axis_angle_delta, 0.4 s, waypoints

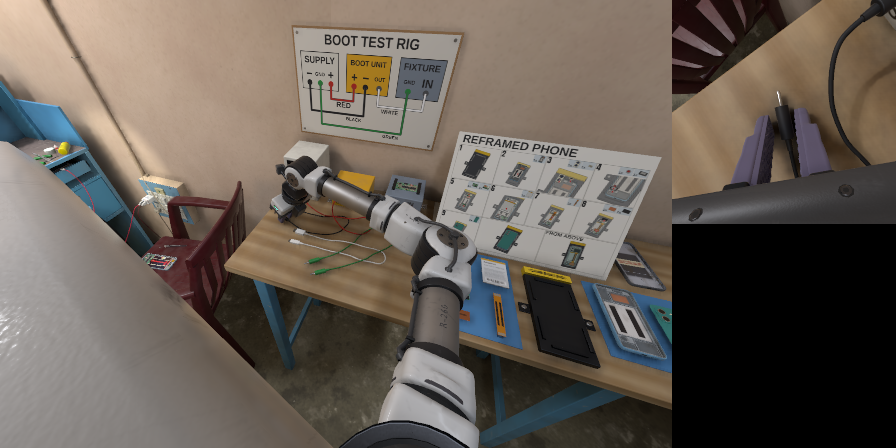R 629 544 15, 4 46 -89, 100 -9 0, 20. Base. Camera 236 50 549, 59 44 -68, 60 -80 0

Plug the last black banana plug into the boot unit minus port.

position: 0.0 0.0 -0.1; rotation: -0.54 0.79 -0.29 0.1; gripper: 0.0
base: 0.0 0.0 0.0
